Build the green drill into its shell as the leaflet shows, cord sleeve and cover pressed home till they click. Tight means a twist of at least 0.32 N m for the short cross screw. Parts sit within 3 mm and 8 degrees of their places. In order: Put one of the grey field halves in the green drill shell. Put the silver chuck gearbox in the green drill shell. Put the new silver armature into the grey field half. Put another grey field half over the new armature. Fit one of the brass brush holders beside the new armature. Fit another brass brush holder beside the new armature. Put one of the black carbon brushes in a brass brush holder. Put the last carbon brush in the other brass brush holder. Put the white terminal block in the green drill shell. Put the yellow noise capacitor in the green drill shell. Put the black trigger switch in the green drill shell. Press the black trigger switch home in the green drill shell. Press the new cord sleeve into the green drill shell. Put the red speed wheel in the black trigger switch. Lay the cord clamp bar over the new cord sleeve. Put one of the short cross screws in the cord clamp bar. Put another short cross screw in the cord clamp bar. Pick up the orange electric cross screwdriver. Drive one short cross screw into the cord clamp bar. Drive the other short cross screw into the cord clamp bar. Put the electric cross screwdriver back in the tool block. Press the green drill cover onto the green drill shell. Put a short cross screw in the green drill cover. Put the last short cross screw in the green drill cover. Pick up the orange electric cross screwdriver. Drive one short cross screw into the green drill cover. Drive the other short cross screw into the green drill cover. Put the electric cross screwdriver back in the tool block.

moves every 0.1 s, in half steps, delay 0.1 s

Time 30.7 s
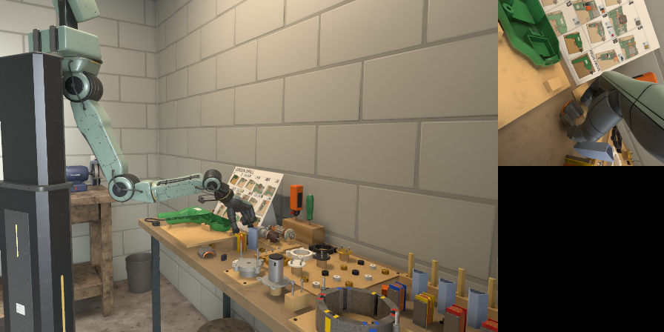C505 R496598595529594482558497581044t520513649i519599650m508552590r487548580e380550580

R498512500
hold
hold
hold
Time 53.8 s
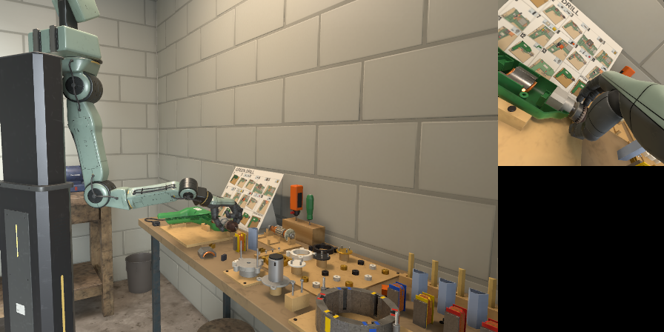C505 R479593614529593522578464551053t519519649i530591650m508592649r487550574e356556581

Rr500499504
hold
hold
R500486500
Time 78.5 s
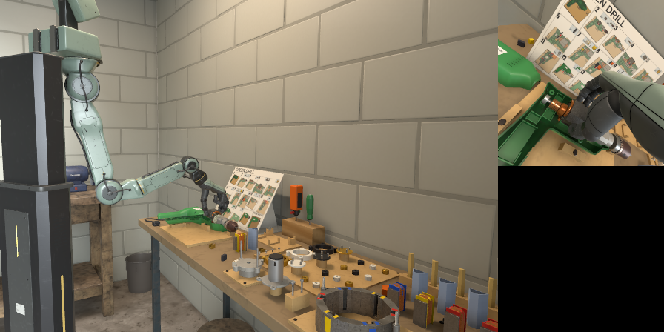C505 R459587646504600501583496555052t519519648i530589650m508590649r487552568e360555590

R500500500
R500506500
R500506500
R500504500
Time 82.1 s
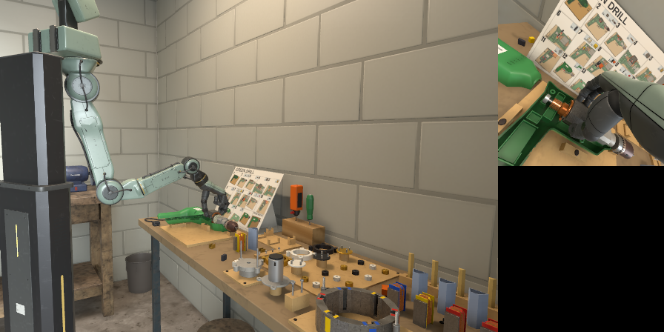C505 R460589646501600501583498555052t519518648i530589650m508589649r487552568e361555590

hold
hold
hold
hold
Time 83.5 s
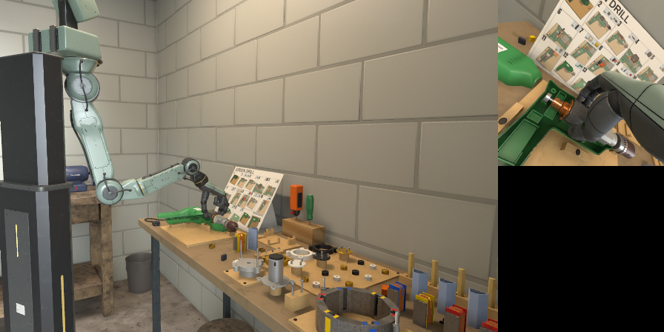C505 R459590646501600501583499555055t519516649i530590650m508590649r487552568e361555590

Rt500500499i500501500m500501500
Rt500496500i500505500m500505500
Rm500504500
Rt500498500i500504500m500503500r500499502
Rt500501500m500502500r500498506
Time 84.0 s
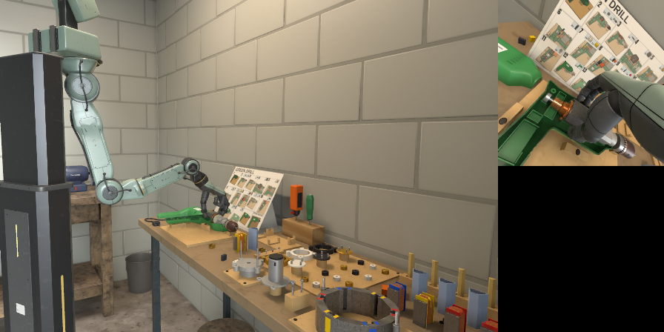C505 R459590646501600501583499555063t519513648i530595650m508595649r487552568e361555590

Ri500501500r500499506
Rt500502500r500499507
Ri500501500r500499506
Rr500498505
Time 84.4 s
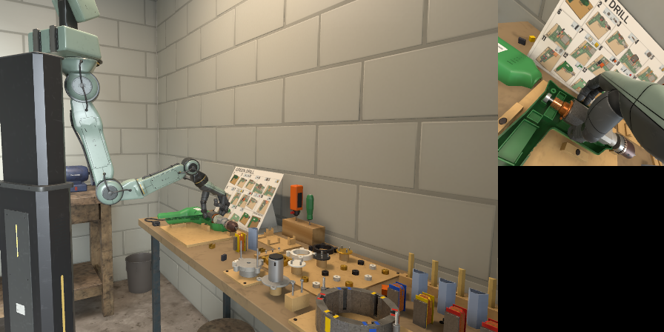C505 R459590646501600501583499555063t519514648i530596650m508597649r487550574e361555590

hold
hold
R500490500
R500478498
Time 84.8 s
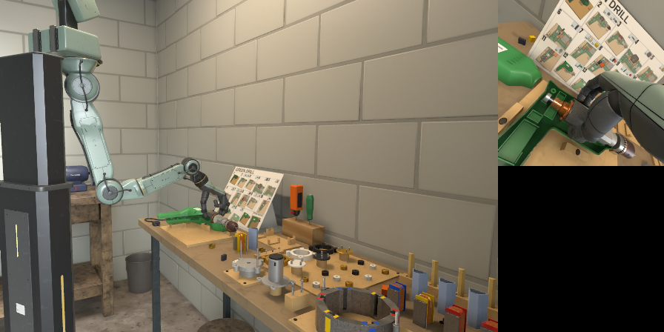C505 R459590646501600501583499555063t519515648i530597650m508597649r487548579e361555590

R506466489
R515458477
R524462464
R529470457
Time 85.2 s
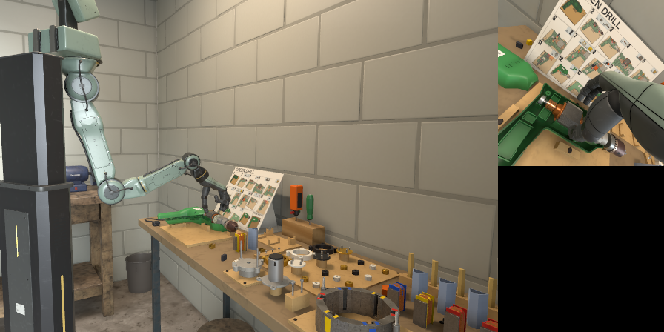C505 R461583644501600501583498555063t519515648i530597650m508597649r487548579e363555591

R524478464
R515486477
R506494489
R502498498
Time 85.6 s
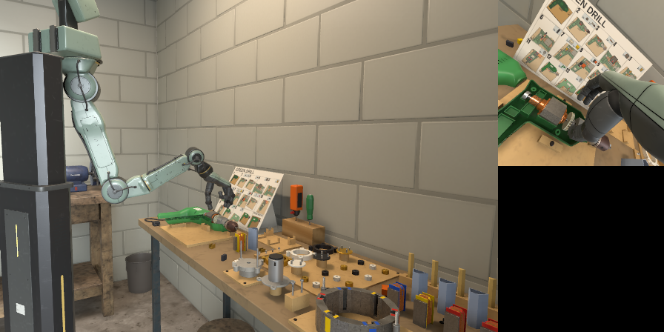C505 R466578636501600501583499555063t519515648i530597650m508597649r487548579e367554590

hold
hold
hold
hold
Rt500500501i500502501
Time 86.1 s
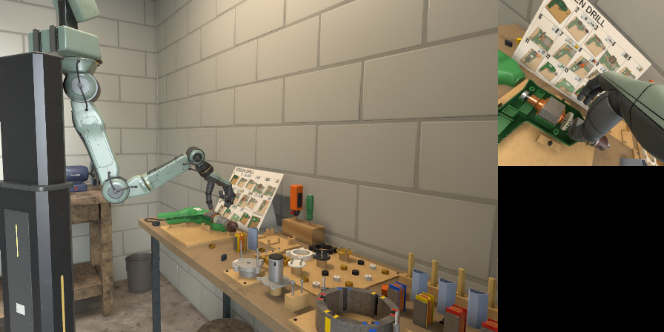C505 R466577636501600501583499555063t519515648i530597650m508597649r487548579e368554590

Rt500494502i498509502m499486494
Rt500484501i494518501m498466477
Rt500477499i491522498m499460456
Rt500479498i492518497m501473451
hold
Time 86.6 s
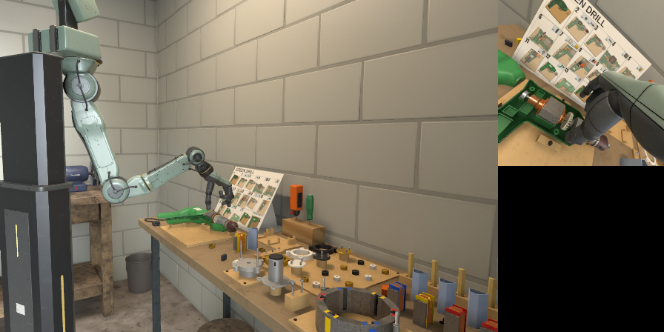C505 R466577636501600501583499555071t519499650i525616651m506563624r487548579e368554590

Ri498503499m501499487
Rm500500495
hold
R504500493t500503501i499492502
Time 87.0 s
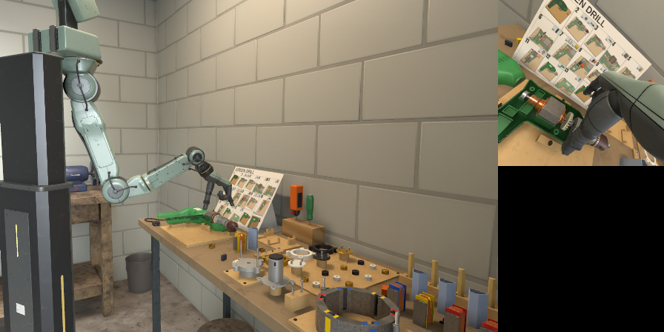C505 R466577636501600501583499555083t519487647i520625648m508553591r487548579e368554590

R512500482t500506501i499488501
R524500464t500509501i500487501
R539500441500502500500t500511500i500489500
R548498424t500511500i500490500
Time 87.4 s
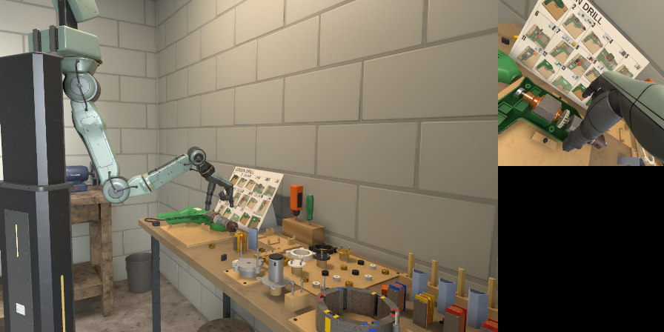C505 R469577631501600501583499555070t519494649i519612650m508553590r487548579e369553589

R554498419t500511500i500490500
R554498417t500510500i500490500
R556498418500502498500t500511500i500489500
R554500417t500511500i500489500
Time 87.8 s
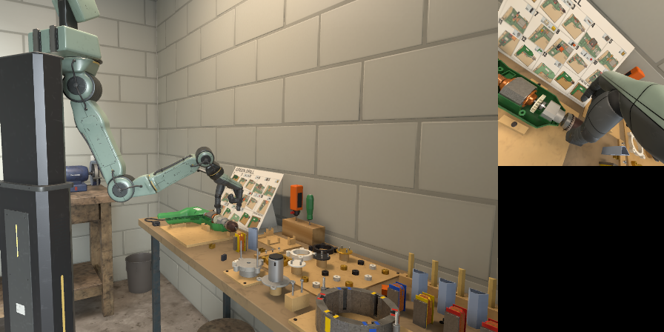C505 R481577614501600501584499555050t519507649i519600650m508553590r487548579e377551585

R554500417t500510500i500489500
R554498417t500510500i500489500
R554498417500502498500t500510500i500495500
R554498417t500510500i500495500
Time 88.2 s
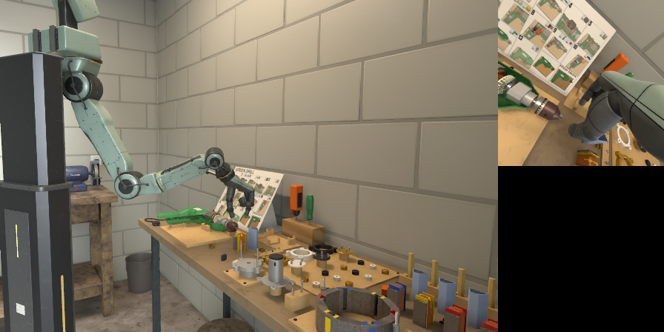C505 R493577596501600502584498554030t519520649i520586650m508553589r487548579e387546579

R554498417t501500500i501496500
R554498419t501507498i502487497m500500498r500500498
R554500419500502498500t500501500i500499500m500499500r500500501
R547510430t499504500m500500501r500500501
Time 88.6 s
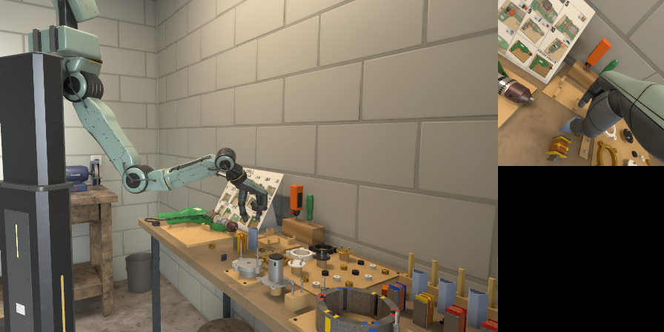C505 R505577577502600502584497553020t520527648i521579650m508553589r487548579e399539571

R533528448t500502500i500501500m500500501r500500501
R518538471t501513497i502488497m500500497r500500497
R506538491t500501500i499501500m500500501r499500500
R500526500m500500501r500500501
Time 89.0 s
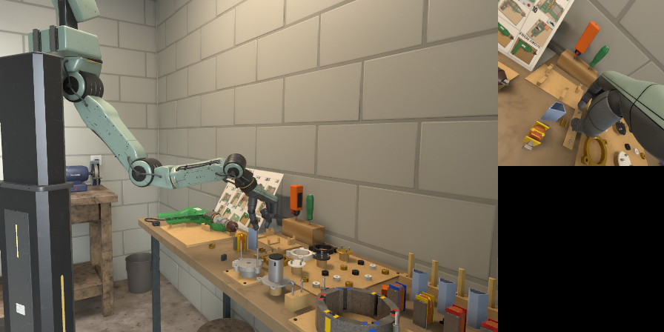C505 R513582565502600503585497553011t520534648i521575649m508552589r487548579e406533565

hold
hold
hold
Ri500501500
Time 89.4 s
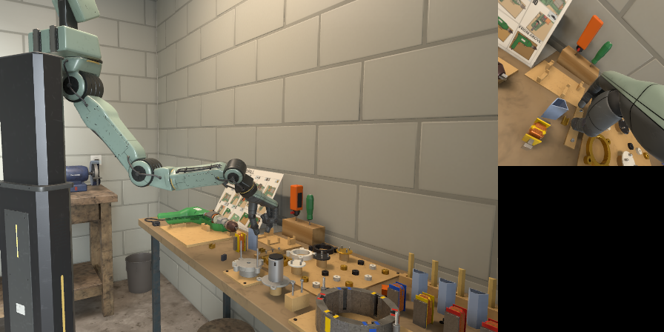C505 R513586565503600502585497553015t519532648i520580650m508552590r487548580e406533565

hold
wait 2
R500512500
R500526502
R500546502498502500500
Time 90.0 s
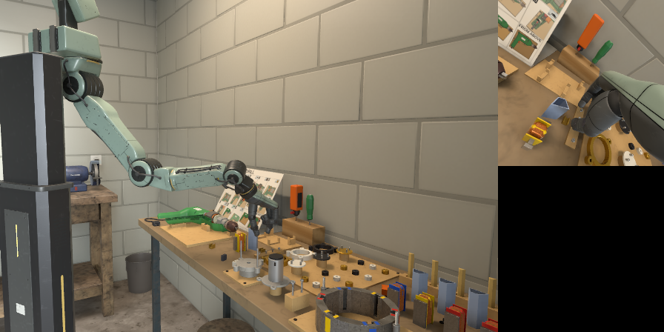C505 R513588565503600502585497553016t519532648i520581650m508552590r487548580e405533565

R502560502
R500556502
R500542500
R500530498
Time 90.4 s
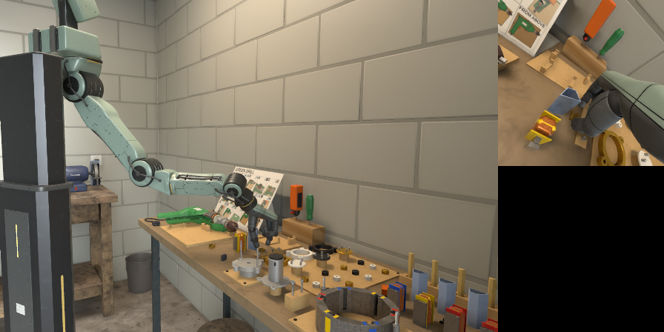C505 R513599565502600502585497552016t519532648i520581650m508552590r487548580e406533565

R498520498
R498508500
R500502502
hold
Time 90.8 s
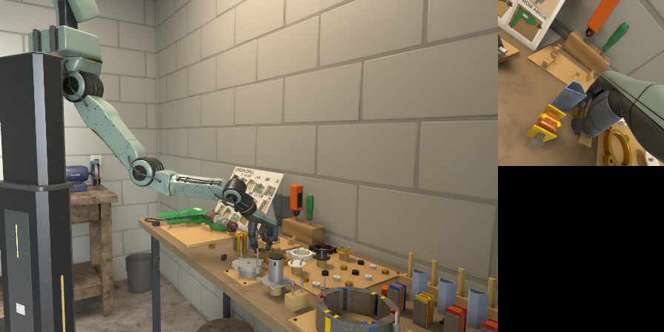C505 R513603565503600501585497552016t519532648i520581650m508552590r487548580e406533565

R500500500
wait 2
Rt500503500i500498500
Rt500504500i500496500
Rt500504500
Rt500504500i500496500
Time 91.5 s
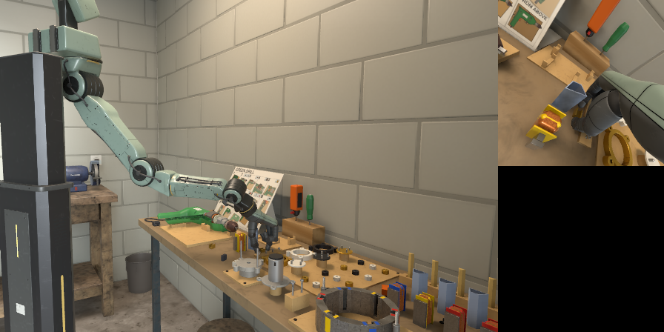C505 R513603565503600501585497552013t519534648i521579650m508552590r487548580e406533565

Rt500503500i500496500
Rt500503500i500496500
Rt500503500i501496500
Rt500503500i501496500
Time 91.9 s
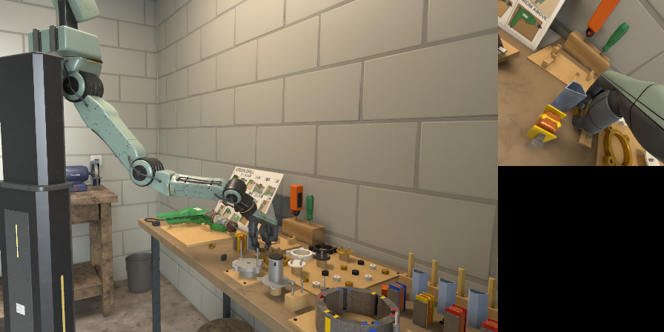C505 R513603565503600501585497552006t519538648i521574650m508552590r487548580e406533565

Rt500499500i500499500
Rt500504499i500496499m500500499r500500499
Rt501508497i501492497m500499496r500500496
Rt501511497i501490497
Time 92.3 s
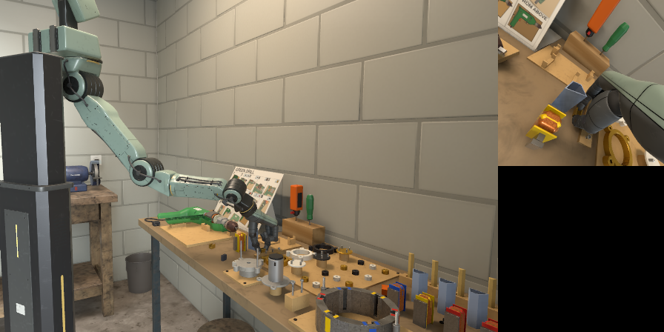C505 R513603565503600501585497552005t519538649i521572650m508552589r487548580e406533565

Rm500500496r500500496
Rt501510497i502490497m500500496r500500497
Rm500500496r500500497
Rm500500496r500500497
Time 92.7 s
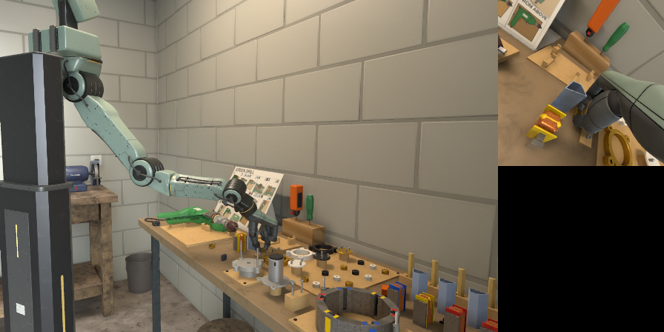C505 R513603565503600501585497552002t520540648i521571650m508552584r487549575e406533565

Rm500500496r500501497
R500492500
R500476500t501509498i501490497m500500496r500501497
R500452502
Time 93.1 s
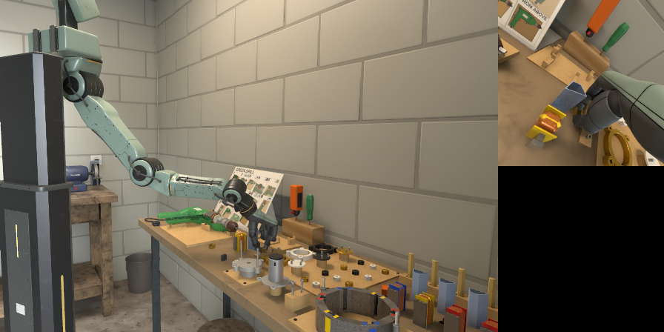C505 R513602565503600501585497552002t520540648i522571650m508552579r487549571e406533565

R498426502
R486414507i501491497m500502499r500501498
R469418520
R453432531
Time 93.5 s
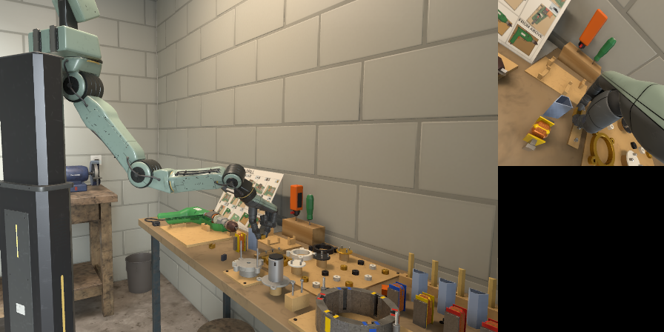C505 R512588566503600501585496552003t519540648i521571650m508553576r487550568e404535566

R434452541500498500500
R422472549
R415490554
R413506555502498502500
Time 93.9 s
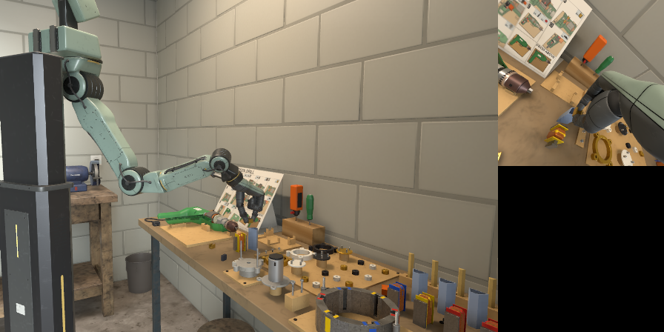C505 R499576574504600501585496552003t519540648i521571650m508554576r487551567e392543571

R413522555
R415530556
R415534554500498502500
R416536552500496502500
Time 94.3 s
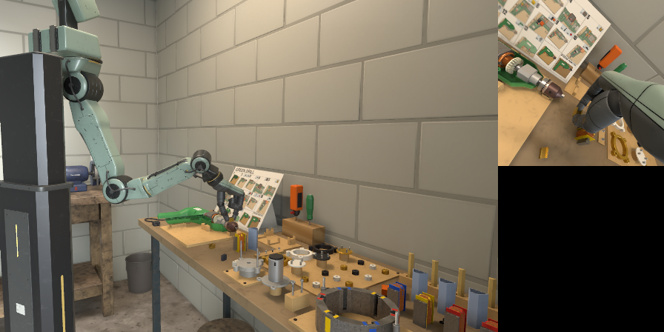C505 R480580586504600501585496553003t519540648i521571650m508554576r487551567e374552577

R418534552
R418534552
R418534552
R418532552502498502500
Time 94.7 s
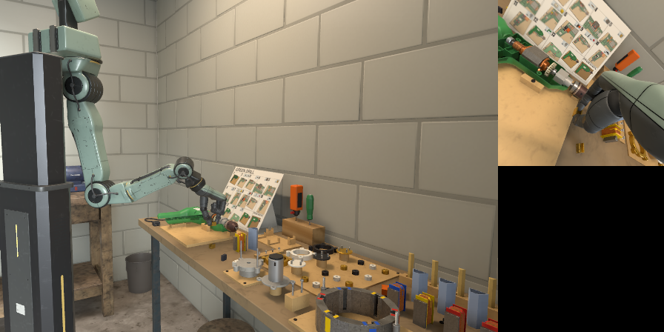C505 R462587598504600501584496554003t519540648i521571650m508554576r487551567e355557581

R422530549
R434530541
R458528526
R479522514500498500500
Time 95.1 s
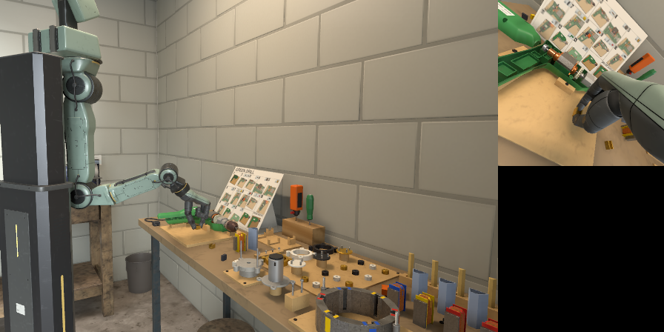C505 R445594609503600501584497555003t519540648i521571650m508554576r487551567e337557581

hold
Rt502510497r500501500
hold
R500500500
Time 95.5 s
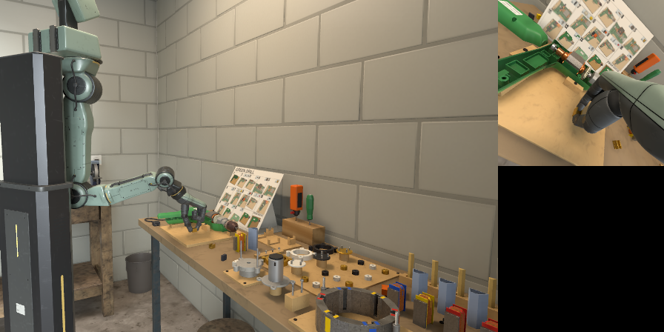C505 R442597610503600501583497555003t520540648i521571650m508554576r487551567e334557581

R500502500
R500504500
R500508500
R500512500t501507498i501493498
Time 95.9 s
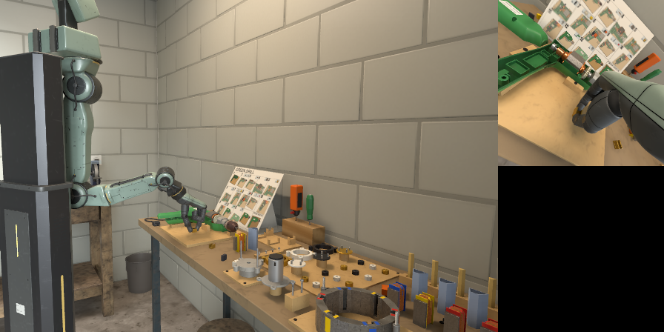C505 R442597610503600501583497555003t520540648i521571650m508554576r487552567e334557581

R500512500t501504499i501497499
R500510500t501503499i500497499m500499501r500499502
R500508500m500499502
Rm500499503r500499502
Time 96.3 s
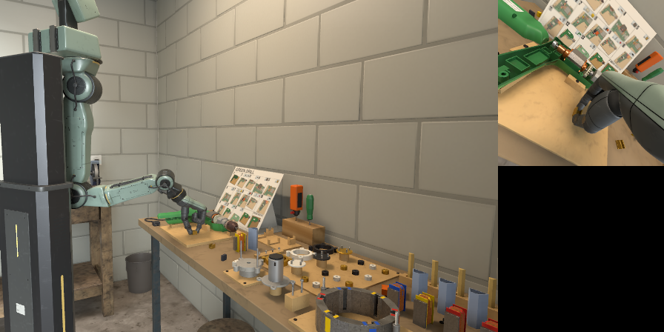C505 R442600610503600501583497555004t520540648i521572650m508554576r487551568e333557581

Rr500500502
hold
hold
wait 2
R500502500
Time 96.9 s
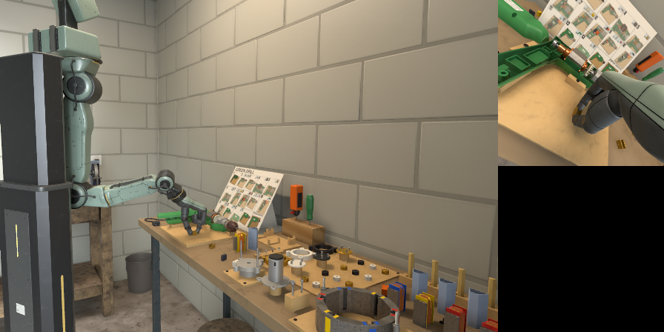C505 R442600610503600501583497555004t520539648i521572650m508553579r487551571e333557581

hold
Rt500504499
Rt500505499i501495499
Rt500507498i501493498m500501499r500500499
Rm500501498r500500498
Rt500503499i500497499m500500499r500500499
Rt500499500i500501500m500499501r500500501
hold
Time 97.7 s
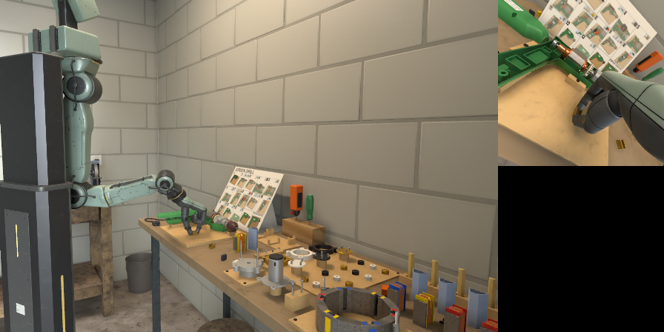C505 R442600610503600501583497555004t520539648i521572650m508553578r487551570e333557581

Rt500499500i500501500
Rt501498500i500501500
Rt500497500i499502500
Rt500492501i499507500m500500502r500499501
Rt500491501i499508500m500500506r500498505
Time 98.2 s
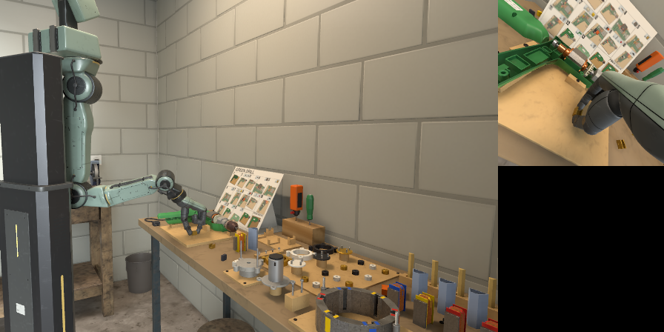C505 R442600610503600501583497555007t520538648i521574650m508553579r487551571e333557581

R500502500t499490501i499506500r500499506
Rt500492501i500502500m500500506r500499506
Rt499493501m500499504r500499504
Rm500500503
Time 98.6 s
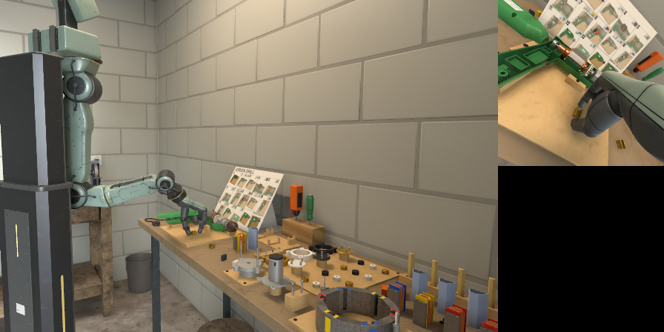C505 R442600610503600501583497555017t520531648i520581650m508552586r487549578e334557581

Rm499500503
Rr500500501
hold
R498492500
R498478500500502500500
R500468500502512500500t500505500i500498500
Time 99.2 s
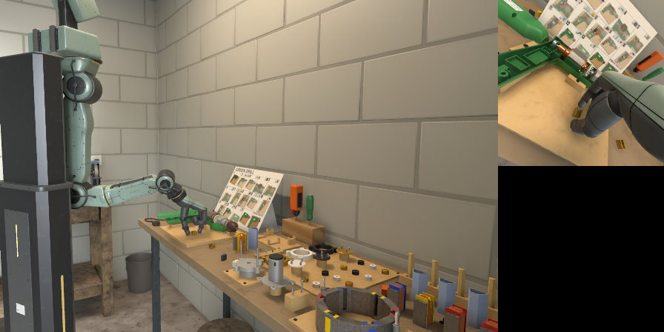C505 R442600610503600501583497555021t519527649i521581650m508552590r487548580e334557581

R500468500504524501500t501506499i500497499m500501499
R500476500504530501500t500502500i499500500m500501500
R500484498504534501500t500503500i500499500
R498490498504536501500t500503500i500499500
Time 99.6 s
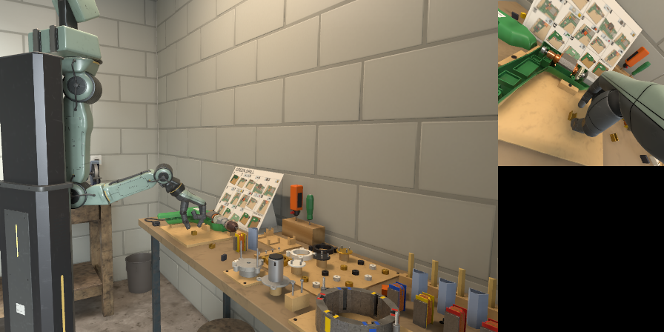C505 R442593610503600503591497542016t520531649i521580650m508553589r487548580e332557580

R498490500504536501500t500501500i500501500
R498490500504534501500t500501500i499500500
R498490498504534501500t500505499i500495499m500500499r500500499
R498490498504536501500t500501500i500499500m500499500r500501500
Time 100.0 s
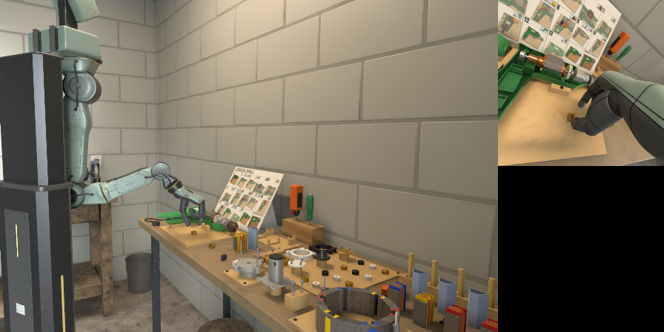C505 R442591610503600505599497515015t520533649i520581650m508553589r487548580e330557579

R498490500504536499500t500499500r500500501
R498490500504534499500m500500501r500500501
R498490500504534501500t500499500
R498492500504536501500
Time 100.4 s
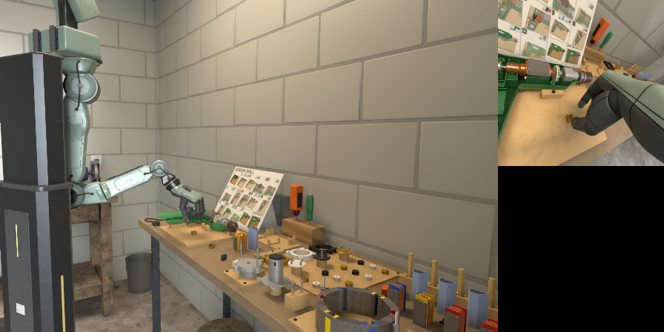C505 R441589610505600508599496488013t519533649i521579650m508552589r487548580e330557577

R500492500502536498500
R498490500502534498500
R498490500504534499500
R498490500504534499500
